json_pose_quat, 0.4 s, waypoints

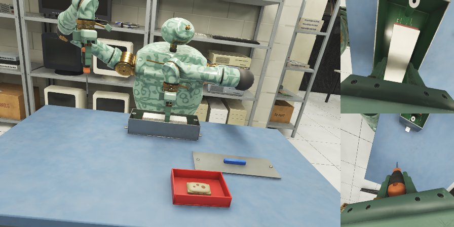R 430 -343 275, 1 0 -100, 80 60 1, 31. L 422 2 74, 0 -1 -100, 100 1 0, 54. Base. Camera 1376 -27 463, -93 4 -36, 0 99 12
{"right": {"position": [0.430, -0.343, 0.275], "rotation": [0.004, 0.448, 0.894, 0.003], "gripper": 0.031}, "left": {"position": [0.422, 0.002, 0.074], "rotation": [0.000, 0.705, 0.709, -0.003], "gripper": 0.054}, "base": [0.000, 0.000, 0.000]}

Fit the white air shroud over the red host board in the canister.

{"right": {"gripper": 0.000}, "left": {"rotation": [-0.001, 0.705, 0.709, -0.003], "gripper": 0.078}}
